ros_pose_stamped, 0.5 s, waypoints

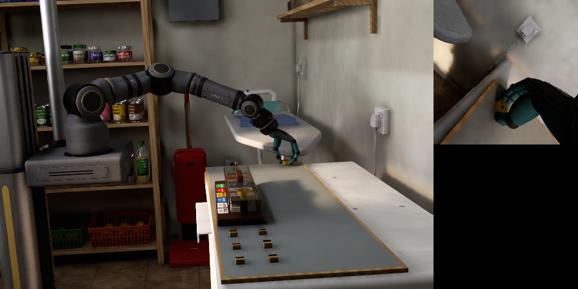R 684 76 28, 0 0 -100, 100 -3 0, 21, tips 13 23 104, 20 56 105, 5 56 105. Base. Camera 381 -1556 399, 5 98 -18, 100 -5 -4
pose: {position: {x: 0.6841, y: 0.0763, z: 0.0280}, orientation: {x: 0.718, y: 0.696, z: 0.000, w: 0.002}}
gripper: {position: 0.0205}
thumb: {thumb_x: 0.0127, thumb_y: 0.0228, thumb_z: 0.1037}
index: {index_x: 0.0202, index_y: 0.0559, index_z: 0.1048}
middle: {middle_x: 0.0050, middle_y: 0.0560, middle_z: 0.1047}
base: {forward: 0.0000, left: 0.0000, turn_left: 0.000}

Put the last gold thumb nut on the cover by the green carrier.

pose: {position: {x: 0.6505, y: 0.0328, z: 0.1106}, orientation: {x: 0.618, y: 0.786, z: -0.002, w: 0.000}}
gripper: {position: 0.0059}
thumb: {thumb_x: 0.0137, thumb_y: 0.0366, thumb_z: 0.0995}
index: {index_x: 0.0189, index_y: 0.0491, index_z: 0.1027}
middle: {middle_x: 0.0049, middle_y: 0.0494, middle_z: 0.1025}
